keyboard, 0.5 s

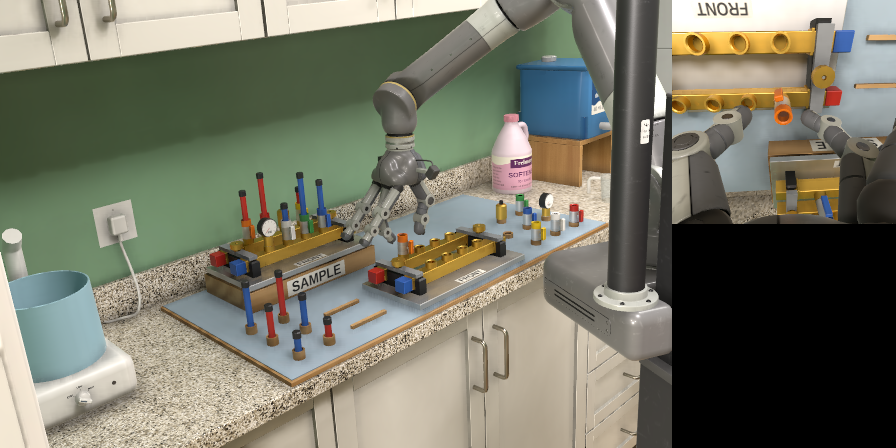R 97 494 1427, -4 100 -3, -80 -5 -60, 57, tips 0 -50 176, 30 125 157, 0 30 178, -30 125 157. Camera 1502, -3 31 95, 100 9 0

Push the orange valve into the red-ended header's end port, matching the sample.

> d1 f6 w1 x19 thumb 0 6 0 middle 0 -1 0
